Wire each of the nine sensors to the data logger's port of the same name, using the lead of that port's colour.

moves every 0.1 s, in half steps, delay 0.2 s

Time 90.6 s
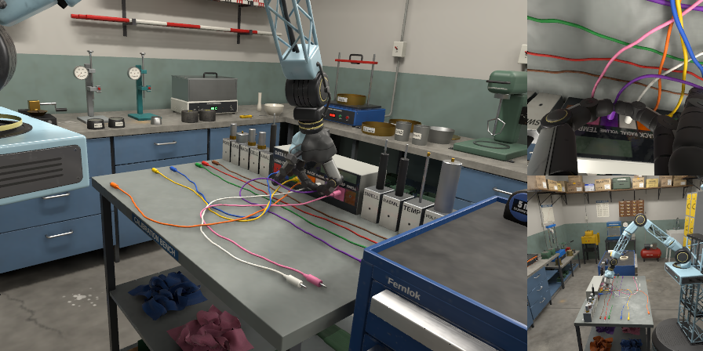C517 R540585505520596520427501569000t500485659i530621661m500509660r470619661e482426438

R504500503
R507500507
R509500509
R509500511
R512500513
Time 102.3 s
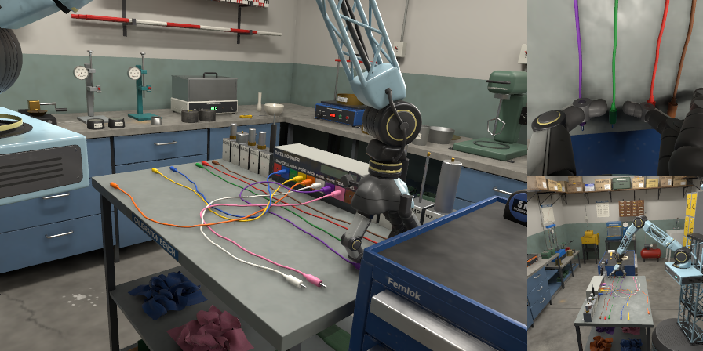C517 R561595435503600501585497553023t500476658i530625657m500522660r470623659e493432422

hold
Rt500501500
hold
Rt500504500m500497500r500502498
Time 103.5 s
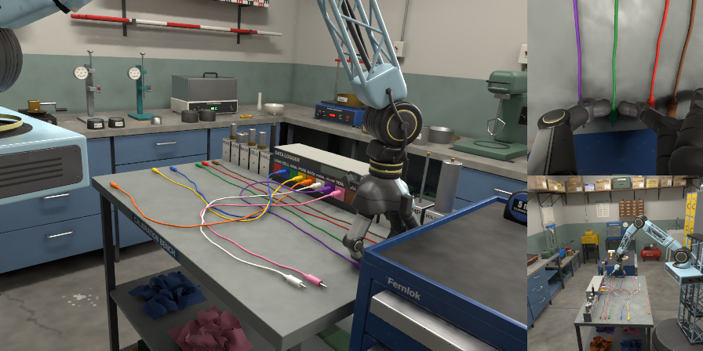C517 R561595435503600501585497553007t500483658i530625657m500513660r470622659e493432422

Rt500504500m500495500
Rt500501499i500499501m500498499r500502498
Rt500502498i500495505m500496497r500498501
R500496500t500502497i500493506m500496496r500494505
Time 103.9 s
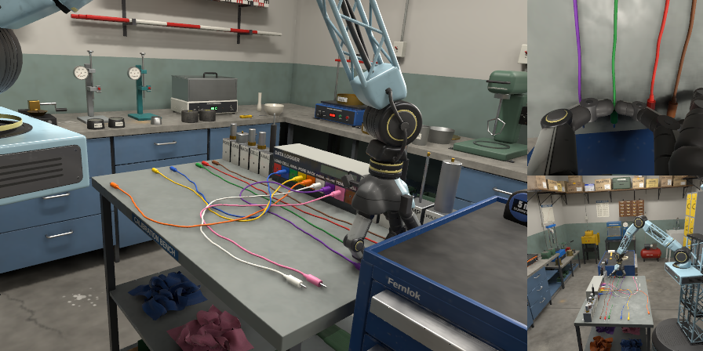C517 R561595435503600501585497553000t500486659i530625657m500509661r470622659e493432422

R500488500t500504497i500491507m500494497r500492506
R500478500t500503499i500491507m500496498r500495504
R500470500t500502500i500497503m500497499r500499501
R500474500i500502499r500503498
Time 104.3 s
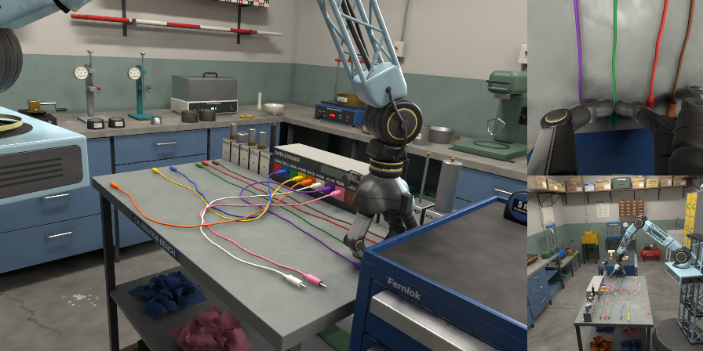C517 R561594435503600501585497553000t500486657i530614666m500509659r470612668e492431421

R500486500
Rr500503498
hold
hold
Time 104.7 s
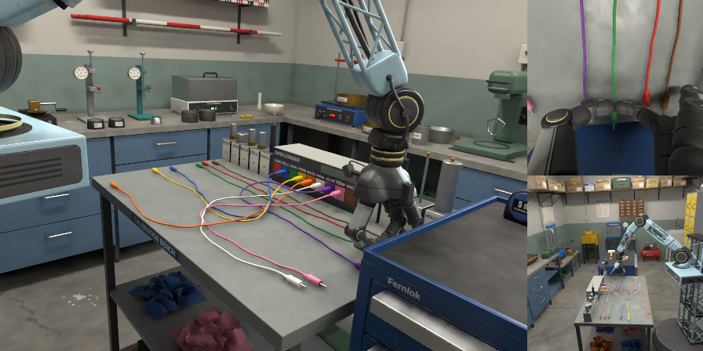C517 R561590435503600501585497553000t500487658i530613667m500509660r470613667e490428421

R498488502502494500500i500501499
R496476502502488498500t500501499r500502498
R495462505503476496500
R491458509505464495500i500499500r500503498
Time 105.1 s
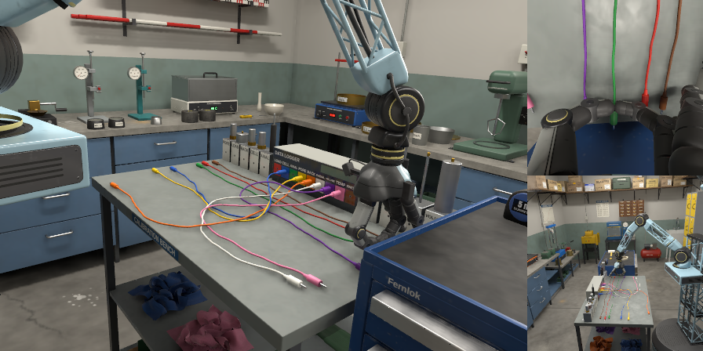C517 R561587435503600502582496556000t500487658i530614666m500509660r470613666e489426420

R491460511505452495500
R488470514504444498500i500498501
R486478518502438500500i500498502
R486484518500436502500t500502499i500497502
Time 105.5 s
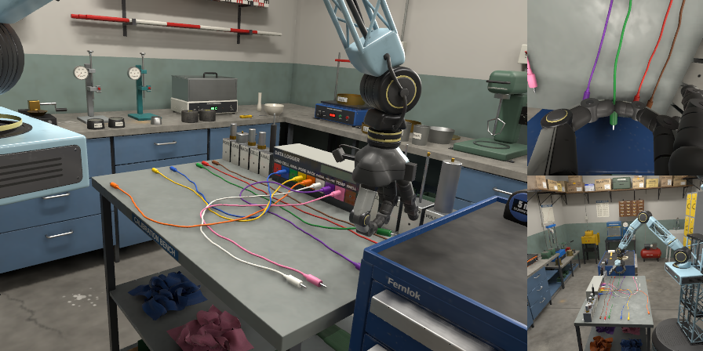C517 R559579438505600507559491580000t500486658i530612666m500509660r470614666e486420412

R486486518500436502500i500496502m500496498r500501499
R482486520500436500500r500500499
R476488533500436500500i500497502r500499500
R466490549500438500500
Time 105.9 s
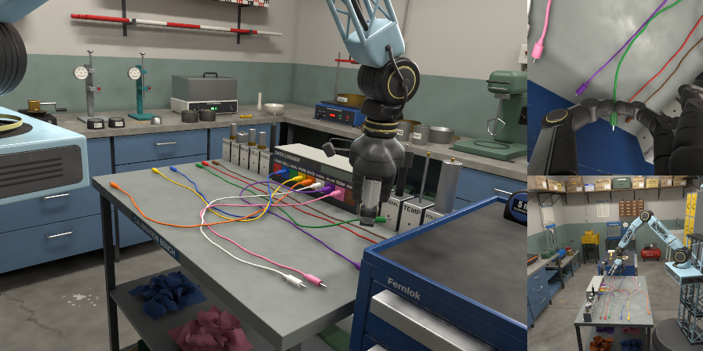C517 R555576442501600508516492598000t500486658i530608669m500508660r470613667e486419405

R454494570500440502500
R444496585502440502500
R437498596502442500500
R434500601500446500500
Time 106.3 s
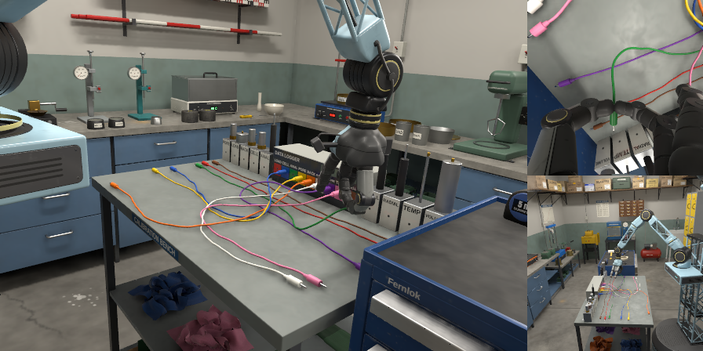C517 R546575455497600508471492595000t500486658i530606670m500508660r470608670e485419406

R430502605498454502500
R432504605498464502500
R432506605498476502500
R432506607496486502500
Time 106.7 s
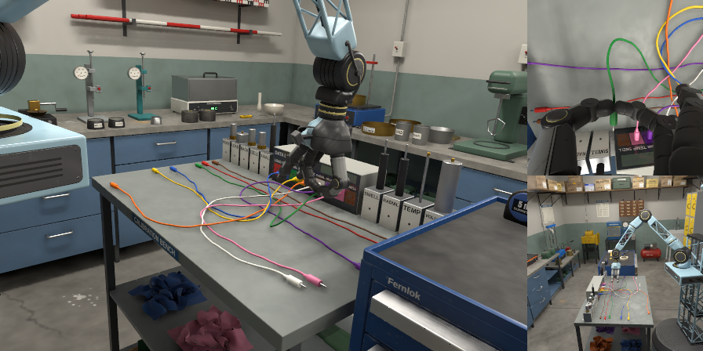C517 R532575477494600506440492580000t500486658i530606671m500508660r470608670e484420416

R430508607494492503500i500501499m500497498r500507495
R430510607494494503500t500501500i500502498r500508494
R432510605496494502500i500503498
R438510602494494503500i500503498
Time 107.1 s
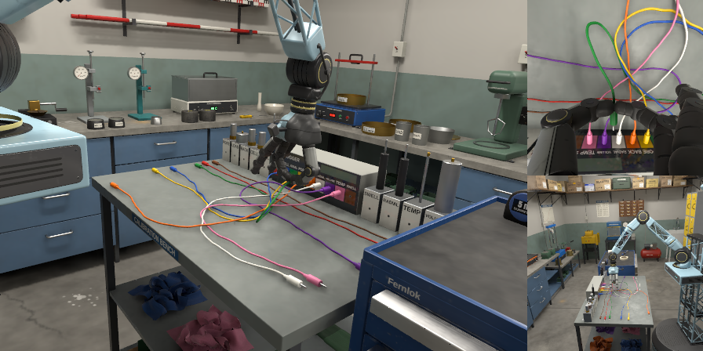C517 R517577499492600501434494575000t500486658i530607670m500508660r470610669e481422433

R455514594492496501500
R474518584492496503500
R500524564490498503500
R520524546490498503500
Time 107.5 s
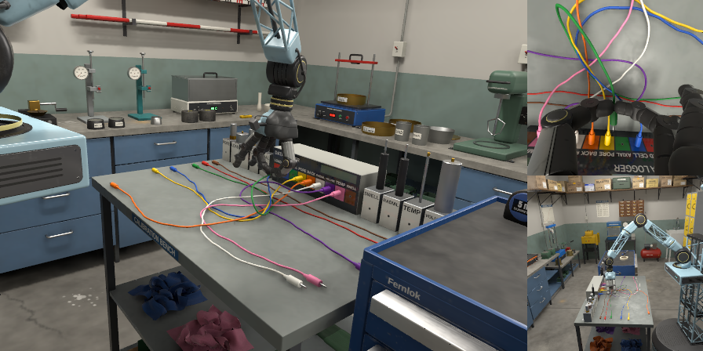C517 R507580519491599496432497573000t500486658i530610668m500508660r470611668e478429449

R524520529492500503500
R518514516496500500500
R509506505498500500500
hold
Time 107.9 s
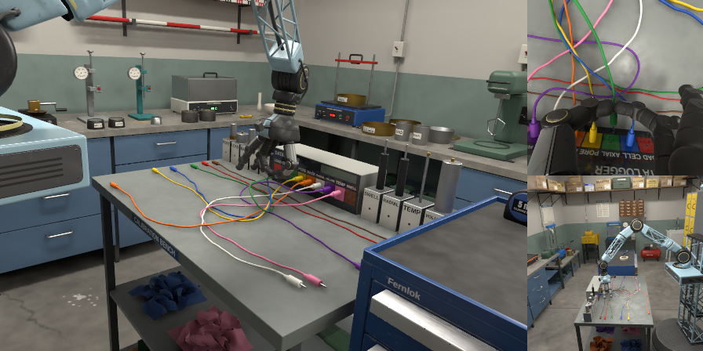C517 R511584526489599489431500573000t500486658i530610668m500508660r470611668e481438456

R500500500
hold
R502500500
R509498507
R516496512
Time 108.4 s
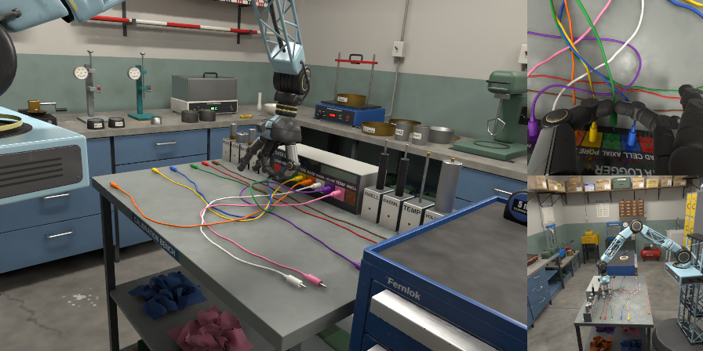C517 R512584527489599489431500573000t500486658i530610668m500508660r470611668e481439457

R520496516
R520498516
R514502512
R509508509
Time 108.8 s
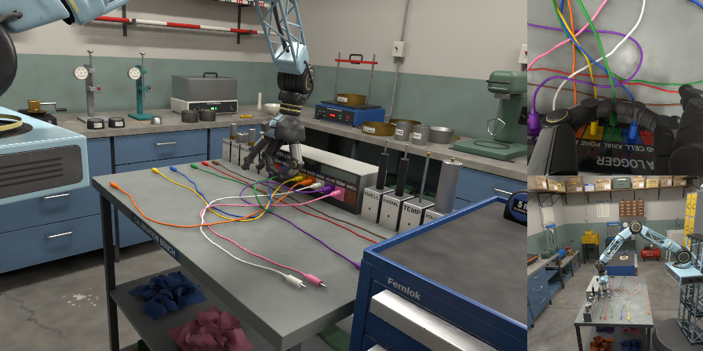C517 R515584530488599489431500573000t500486658i530610668m500508660r470611668e482442458

R507510507
R507508505
R504504503
R502502504502500498500
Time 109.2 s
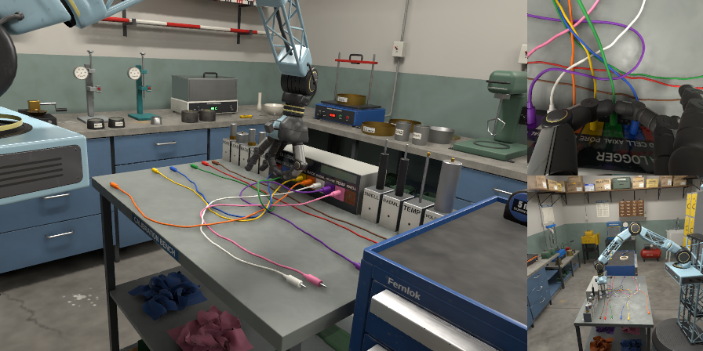C517 R517585531488599489431500573000t500486658i530610668m500508660r470611668e483444459

R502500504507498489500
R500498504516496482500
R498498504520494479500
R498498504521494477500t500502499
